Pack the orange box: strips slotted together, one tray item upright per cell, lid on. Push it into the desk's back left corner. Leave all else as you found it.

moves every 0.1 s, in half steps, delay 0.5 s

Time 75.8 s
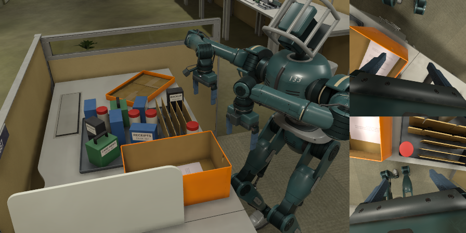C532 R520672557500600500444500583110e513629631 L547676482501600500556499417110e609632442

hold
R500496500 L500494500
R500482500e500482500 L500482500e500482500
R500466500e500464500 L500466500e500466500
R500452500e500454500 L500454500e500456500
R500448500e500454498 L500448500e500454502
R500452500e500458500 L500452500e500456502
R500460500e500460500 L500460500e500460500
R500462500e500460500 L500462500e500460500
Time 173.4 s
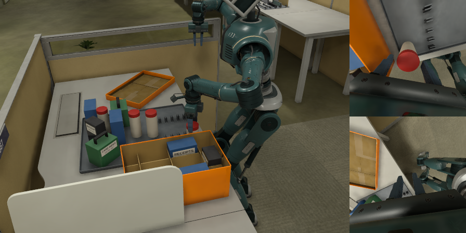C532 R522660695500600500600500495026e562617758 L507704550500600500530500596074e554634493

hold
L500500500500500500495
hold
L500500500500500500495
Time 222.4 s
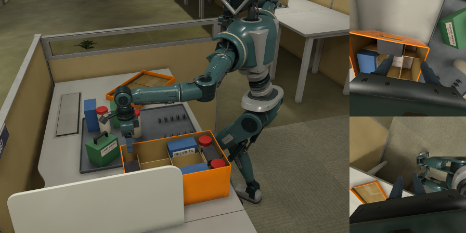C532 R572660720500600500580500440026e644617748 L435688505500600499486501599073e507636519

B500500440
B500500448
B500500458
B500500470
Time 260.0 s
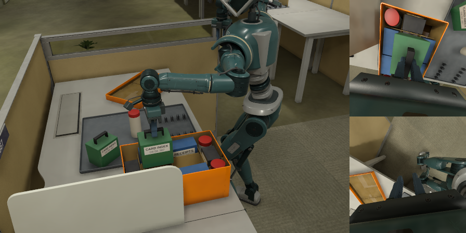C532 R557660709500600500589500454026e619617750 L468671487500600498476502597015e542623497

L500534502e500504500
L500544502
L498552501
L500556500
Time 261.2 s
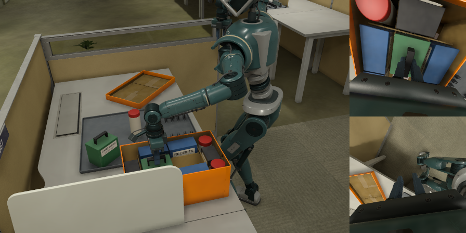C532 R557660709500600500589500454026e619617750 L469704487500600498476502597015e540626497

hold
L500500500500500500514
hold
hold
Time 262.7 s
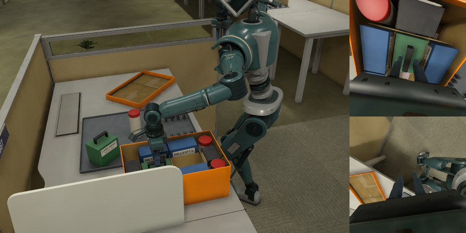C532 R557660709500600500589500454026e619617750 L468698488500600498477502597032e541626497

L461500610502518499500
L461502612500518498505
L461502612500518500500
L463500610500518500506
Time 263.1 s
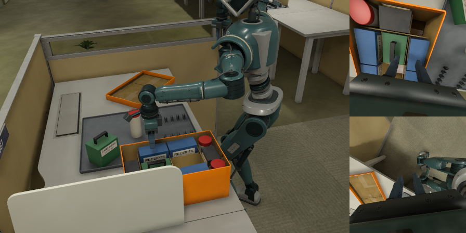C532 R557660709500600500589500454026e619617750 L463690503500600498485502599043e538626497

L463498610502518500500
L461500610502518500505
L459500609500518500500
L461500610500518500506
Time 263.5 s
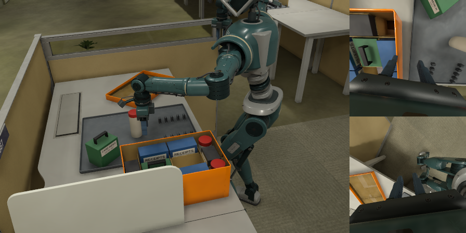C532 R557660709500600500589500454026e619617750 L454690530500600498501502600054e520628502

L461502610502518500500
L463504604502516500500e433508564
L473512580500514500500e450502554
L483516553500510500500
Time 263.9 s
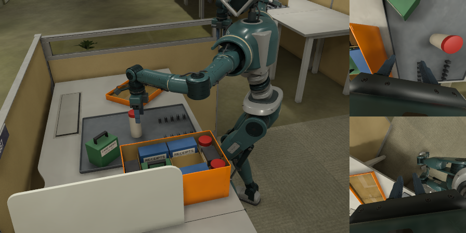C532 R557660709500600500589500454026e619617750 L445690554500600498514502599065e503632511

L491514527
hold
hold
L500500500
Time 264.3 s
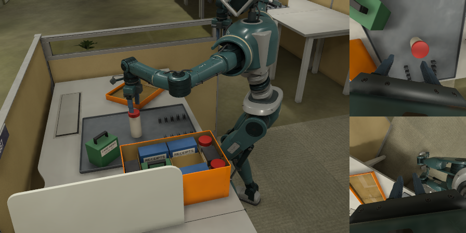C532 R557660709500600500589500454026e619617750 L437691577500600499527501596071e489634525

hold
hold
hold
L502518500500500502500
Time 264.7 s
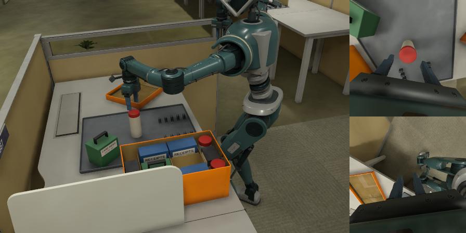C532 R557660709500600500589500454026e619617750 L436693582500600499530501595071e487635527

L502536500
L502544499
L500542500
L500534500
L500522500
L500512498
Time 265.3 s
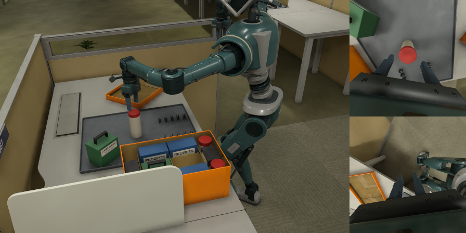C532 R557660709500600500589500454026e619617750 L436694582499600499530501595071e487635527

hold
hold
L500498500500500500495
hold
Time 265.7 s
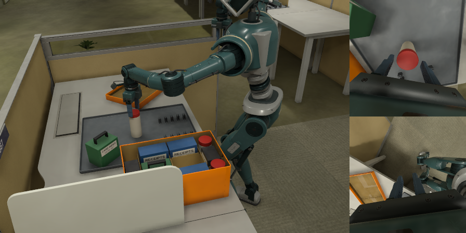C532 R557660709500600500589500454026e619617750 L436704582499600499530502595071e487638528

L500500502502500500495
hold
L500500500500500500495
hold
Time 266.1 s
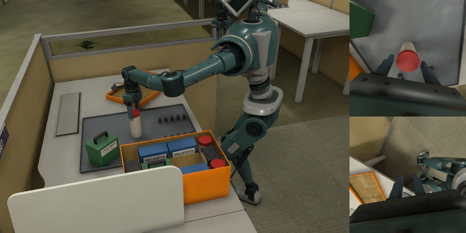C532 R557660709500600500589500454026e619617750 L436705582499600499530502595071e487638528

L500500500500500500495
hold
L500500500500500500495
hold
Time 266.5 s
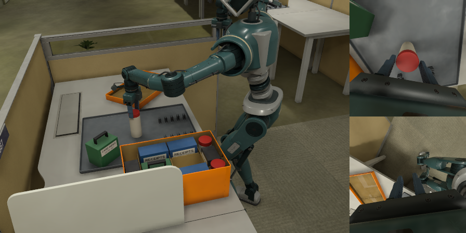C532 R557660709500600500589500454026e619617750 L436704582499600499530501595059e487638527

hold
hold
L500464500500500500505
L500428500
L500406498
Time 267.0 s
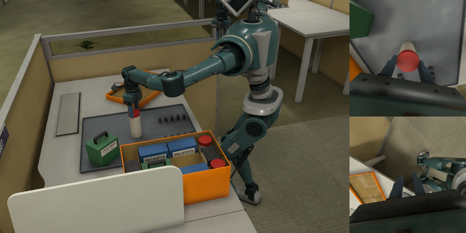C532 R557660709500600500589500454026e619617750 L436704582499600499530501595054e487638527

L501402496
L501402486
L502404476500502500500
L502410459
L504420441500502500500
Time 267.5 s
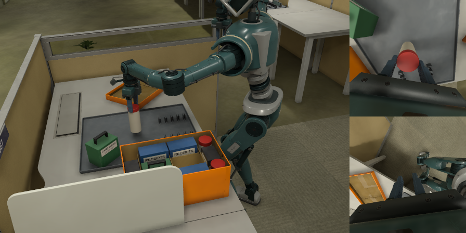C532 R557660709500600500589500454026e619617750 L436692582499600499530501595054e487635526

L505434419500502500500
L506448399500504500500
L509468387500504500500
L508484381500504502500
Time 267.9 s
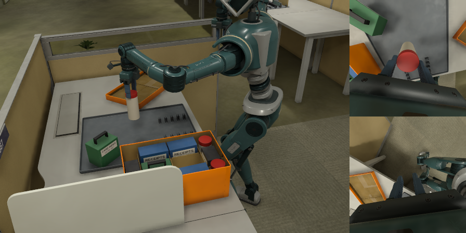C532 R557660710500600500589500454026e619617750 L436671576498600499531501595054e489630524

L509494377500504502500
L507498376500504500500
L507500378500504500500
L509502379500504502500
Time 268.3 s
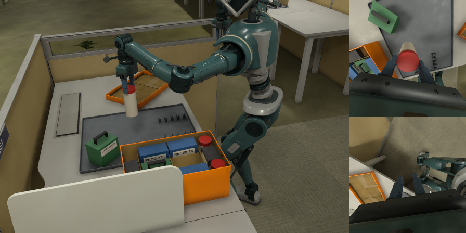C532 R557660709500600500589500454026e619617750 L437660556498600500533501594054e497628516

L509502379500504502500
L508502383500504502500
L506510409500504500500
L504518441
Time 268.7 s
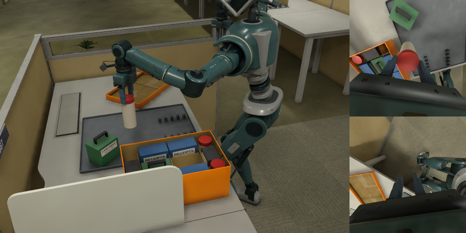C532 R557660709500600500589500454026e619617750 L439659533498600501535500594054e506629509

L501514471
L500504490
L500500498
hold
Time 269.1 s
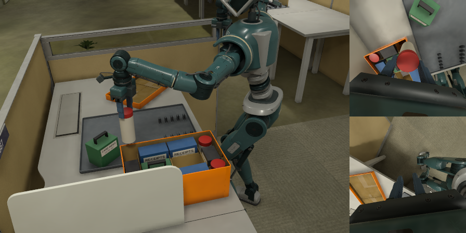C532 R557660709500600500589500454026e619617750 L441660505497600502538500592054e514629505

hold
L500510502
L500524502501502502500
Re500498500 L500542500e512508495
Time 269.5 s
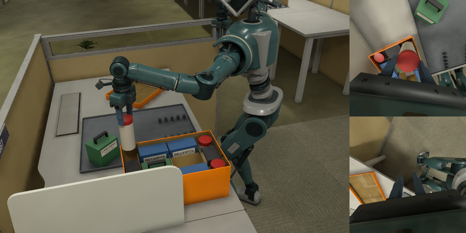C532 R557660709500600500589500454026e619617750 L441662501497600501539500592054e514629504

L500552500
L500556502500500500500
L502554500
L500546500
L500538500
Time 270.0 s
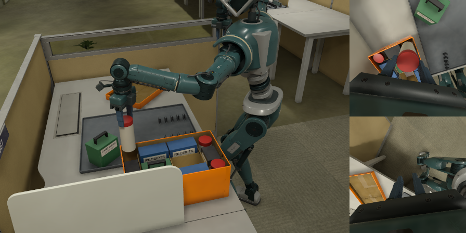C532 R557660709500600500589500454026e619617750 L441666501497600502539500592054e516630503

L500536500
L500538498
L501546496
L501554496
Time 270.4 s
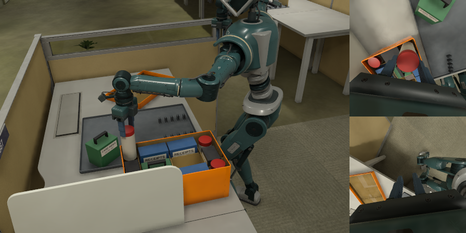C532 R557660709500600500589500454026e619617750 L441676501497600501540500592054e518630503

L500552498
L500546500
L500540500
L498532500
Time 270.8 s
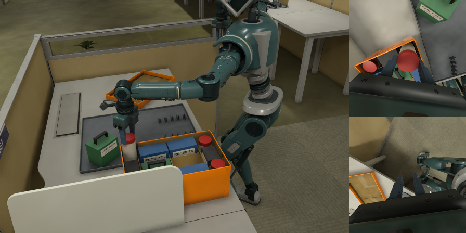C532 R557660709500600500589500454026e619617750 L441685501497600502540500592054e518630502

L498524500
L500518502
hold
L500502500
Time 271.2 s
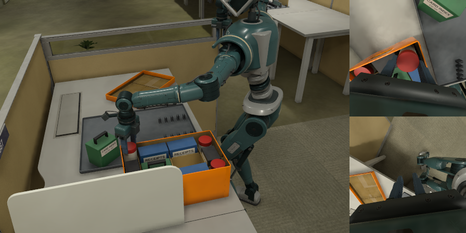C532 R557660709500600500589500454026e619617750 L441697501497600502540500592054e517630503

hold
hold
L500500500500500500510
L500500500500500500506
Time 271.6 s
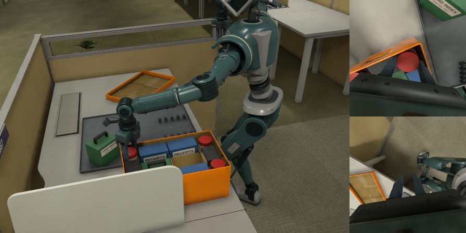C532 R557660709500600500589500454026e619617750 L441702501497600502540500592054e516630503

hold
hold
hold
hold
hold
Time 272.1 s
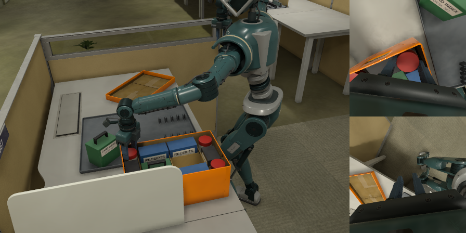C532 R557660709500600500589500454026e619617750 L441703501497600502540500592058e516630503

hold
hold
L500464500
L500428500500496500497
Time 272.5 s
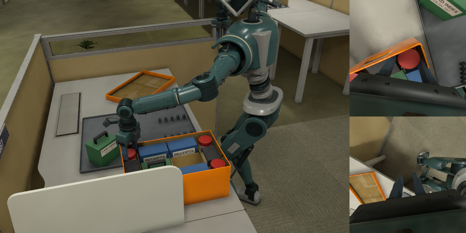C532 R557660709500600500589500454026e619617750 L441703501497600502540500592060e516630503

L502416500500482500500
L500426500500464498496
L500456500501446496500
L500486500501436496495e498504500
L500500498500432498500e498506500
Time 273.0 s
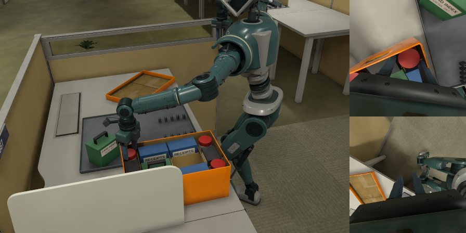C532 R557660709500600500589500454026e619617750 L441697501497600502539500592060e518630503

L500502500500430498496
L500500500502430499500
L500500500502430499496
L500500500500430498500
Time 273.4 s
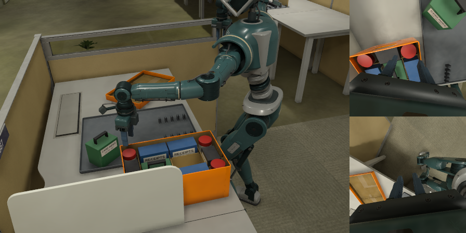C532 R557660709500600500589500454026e619617750 L441685501497600501509499600049e518630503

L500502500501430496495
L500502500501430496500
L500504500500434498500
L502512500500446500500
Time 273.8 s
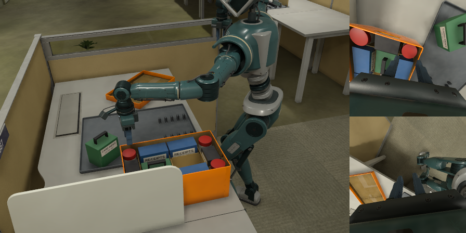C532 R557660710500600500589500454026e619617750 L441685501498600500465499594044e517630503

L502518500502462500500
L500514500502480499500
L500506500500494498497
hold
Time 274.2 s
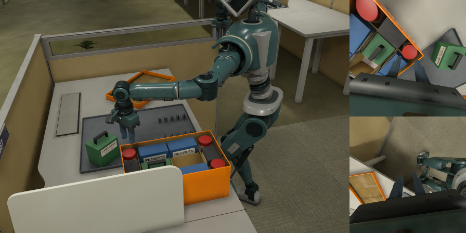C532 R557660709500600500589500454026e619617750 L441685501500600500422500563035e516630503

hold
hold
hold
B500500495
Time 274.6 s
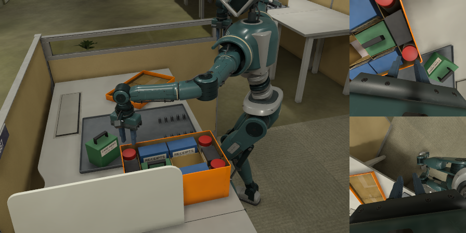C532 R557660709500600500589500454026e619617750 L441688501501600501407500537035e516630503

B500500482
B500500464
B500500449
B500500441
B500500441
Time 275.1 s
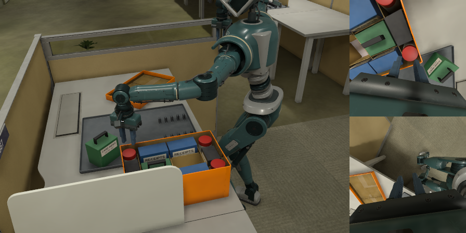C532 R557660709500600500589500454026e620617750 L441688501501600500407501537032e516630504

B500500449
B500500464
B500500482
hold
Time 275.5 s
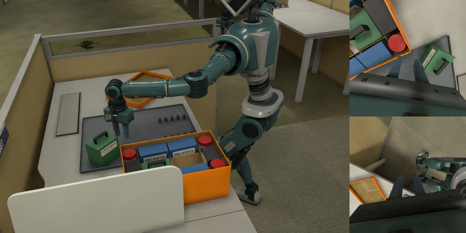C532 R566660712500600500584500445026e631617746 L431688515501600500411501546032e505630511

hold
hold
hold
L471510491
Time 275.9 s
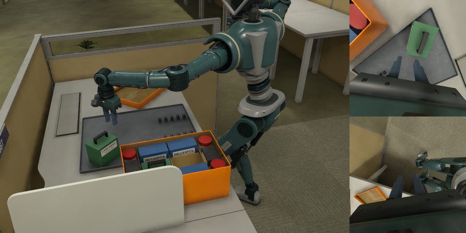C532 R581660714500600500574500433026e651617737 L416688541501600500420501560032e489630525

L441522482
L434526482
L448520485
L469510491
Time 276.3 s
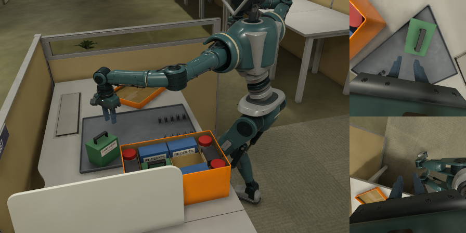C532 R581660714500600500574500433026e651617737 L416688541501600500420501560032e489630525

hold
hold
L498500500
hold
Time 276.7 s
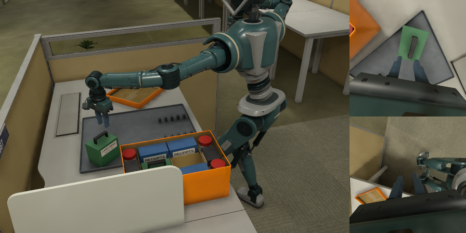C532 R580660714500600500574500433026e651617737 L407692538501600500420501560032e481632532

hold
hold
hold
hold
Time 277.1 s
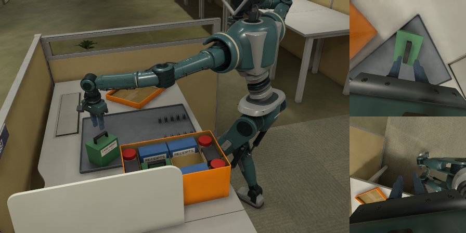C532 R581660714500600500574500433026e651617737 L403693537501600500420501560032e477633537

L500500498
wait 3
L503520497498502500500
L504542493498502501500
L504554493498500501500
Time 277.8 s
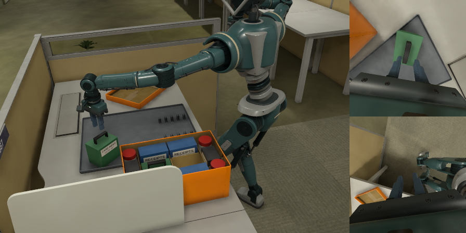C532 R581660714500600500574500433026e651617737 L403693537501600500420501560032e477633537

L501554496
L500544500
L500528500
L500512500
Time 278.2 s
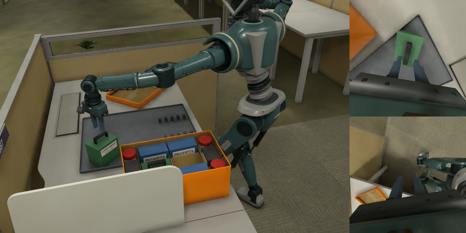C532 R581660714500600500574500433026e651617737 L403697536500600499420501560032e478633537

hold
hold
L500500500500500500493
hold
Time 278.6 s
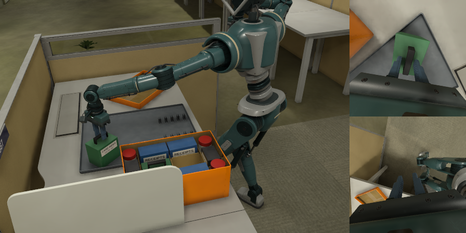C532 R581660714500600500574500433026e651617737 L404706535500600498420501560032e477635538

L500500500500500500493
L500500500500500500493
L500500500500500500493
L500500500500500500493
hold
